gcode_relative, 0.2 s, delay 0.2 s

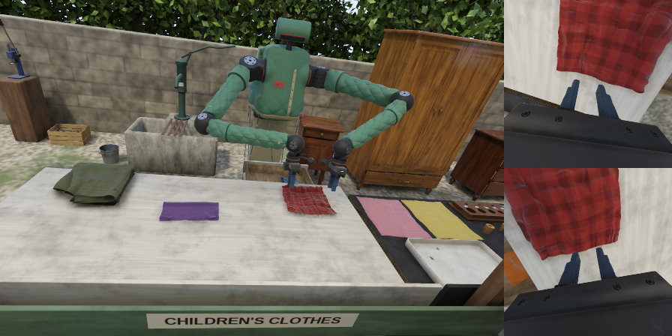R 788 -33 898, 20 6 -98, 98 0 20, 31. L 794 181 898, 20 -5 -98, -98 1 -20, 32. Base. Camera 1838 -406 1565, -86 14 -48, 9 99 12

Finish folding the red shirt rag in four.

T1 G91 G1 X29.7 Y0.2 Z-11.0 A-0.9 B4.3 C0.2 S33.9
T2 G91 G1 X32.0 Y-0.6 Z-11.1 A1.4 B4.0 C0.5 S32.5
